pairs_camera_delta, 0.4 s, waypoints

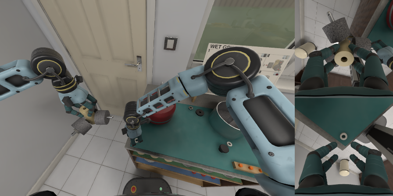R -75 212 530, -10 71 70, 48 65 -59, 31, tips 19 -23 131, 19 24 131, -19 23 131, -19 -23 131. L -265 57 427, 0 68 73, 99 -9 8, 18, tips 19 18 130, 19 -17 130, -19 -16 130, -19 16 130. Base. Camera 1441, 0 -68 -73

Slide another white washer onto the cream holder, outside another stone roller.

R: position x=-8 y=+11 z=+6 rotation rx=+0.5 ry=+1.0 rz=-3.1 grip=+1 thumb thumb_x=+0 thumb_y=+0 thumb_z=+0 index index_x=+0 index_y=+0 index_z=+0 middle middle_x=+0 middle_y=+0 middle_z=+0 ring ring_x=+0 ring_y=+0 ring_z=+0 | L: position x=+1 y=-3 z=-4 rotation rx=+0.1 ry=+0.0 rz=-0.1 grip=-15 thumb thumb_x=-2 thumb_y=-26 thumb_z=-13 index index_x=+8 index_y=+39 index_z=-27 middle middle_x=+8 middle_y=+37 middle_z=-25 ring ring_x=+8 ring_y=-37 ring_z=-25 | base forward=+0 left=+0 turn_left=+0.0
